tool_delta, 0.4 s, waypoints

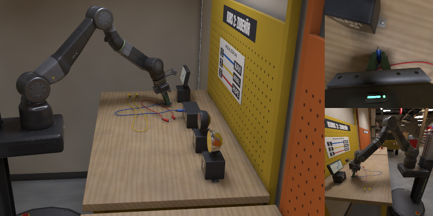R 33 730 1938, 32 94 13, 39 0 -92, 12. Base. Camera 744, 0 37 93, 100 -1 0

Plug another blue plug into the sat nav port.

R499496482500500500488 B500500500
